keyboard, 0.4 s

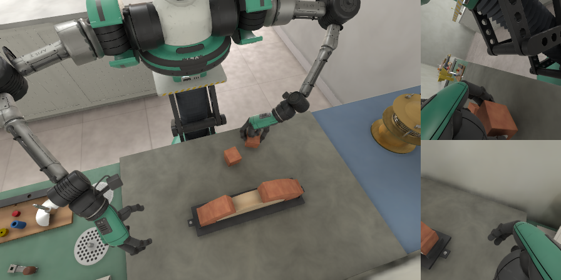R -197 619 83, 37 90 23, 28 13 -95, 77, tips 15 1 124, 24 93 126, 7 93 126, -10 40 66, -21 39 60. L 163 706 422, -16 92 -36, 97 9 -21, 44, tips 16 -15 124, 23 -74 125, 7 -73 125, -10 -40 59, -21 -40 54. Base. Camera 759, -1 86 51, 100 1 0

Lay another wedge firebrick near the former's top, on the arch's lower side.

L> a10 r29 s32 i5 q16 l2 x15 thumb -1 0 -1 ring -1 -2 -2 little 0 -1 -2
